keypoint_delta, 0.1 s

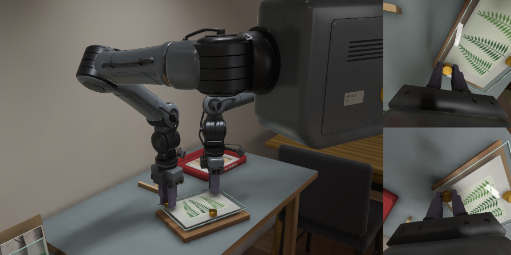R 66 625 1220, 0 100 0, 12 0 -99, 25. L -83 625 1127, 0 100 0, 77 0 -64, 25. Base. Camera 682, 0 32 95, 100 1 0

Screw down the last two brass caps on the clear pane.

R501500500512500474487500525 L500500500474500512528500491 B500500500
